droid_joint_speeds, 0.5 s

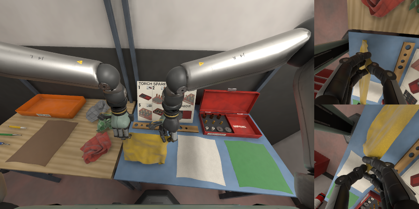R joints 119 20 -113 121 -63 27 161, 375 -53 204, -18 1 -98, 85 50 -15, 0, tips 0 -8 145, 23 -1 145, 0 9 150, -23 -4 145. L joints 123 33 -119 125 -68 26 -6, 392 155 204, -17 2 -99, 98 -7 -17, 0, tips 0 5 145, 23 2 144, 0 -9 149, -23 2 144. Torso joints 792. Base. Head 0 45. Camera 137 1 671, 70 0 -71, 0 -100 0

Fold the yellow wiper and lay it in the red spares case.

[-0.13, -0.06, -0.13, -0.22, 0.02, -0.12, -0.20, 1.00, 0.000, 0.000, 0.000, 0.000, 0.000, 0.000, 0.000, 0.000, 0.000, 0.000, 0.000, 0.000, -0.16, -0.09, -0.09, -0.24, 0.05, -0.13, -0.16, 1.00, 0.000, 0.000, 0.000, 0.000, 0.000, 0.000, 0.000, 0.000, 0.000, 0.000, 0.000, 0.000, 0.000, 0.000, 0.000, 0.000, 0.00, 0.00]
